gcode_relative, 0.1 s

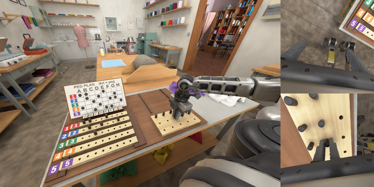R 295 -432 44, 0 0 -100, -97 26 0, 12. L 333 228 183, 0 0 -100, 0 -100 0, 110. Base. Head -36 33. Camera 112 -52 438, 68 -49 -55, -59 -81 0

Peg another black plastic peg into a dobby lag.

T1 G91 G1 X0.0 Y0.0 Z5.1 A0.0 B0.0 C0.0 S0.2
